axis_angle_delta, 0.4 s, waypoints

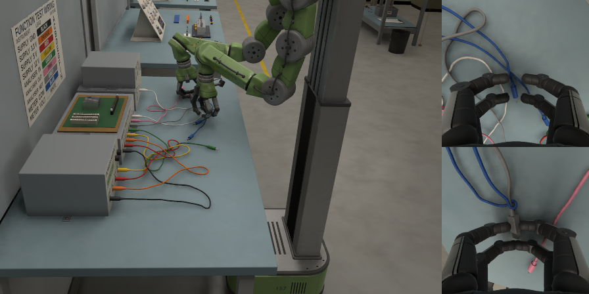R 407 -249 6, -21 -11 -97, 97 10 -22, 11, tips 17 -14 130, 18 13 130, -18 5 130, -18 -5 130. L 353 2 27, 0 0 -100, -56 83 0, 17, tips 19 16 131, 18 -17 130, -18 -17 130, -18 17 130. Base. Camera 411 1590 781, -7 -87 -49, -100 5 5

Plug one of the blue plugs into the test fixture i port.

right position: -0.2 -0.1 -0.4; rotation: -0.80 0.03 0.60 0.7; gripper: 0.0; thumb: 0.1 2.2 -1.6; index: 0.0 -2.9 -2.1; middle: 0.0 -2.8 -2.5; ring: 0.0 2.8 -2.5
left position: 0.4 0.0 -0.5; rotation: -0.36 0.45 0.82 5.4; gripper: 1.5; thumb: 0.0 -0.1 0.0; index: 0.0 0.1 0.0; middle: 0.0 0.1 0.0; ring: 0.0 -0.1 0.0
base: 0.0 0.0 0.0
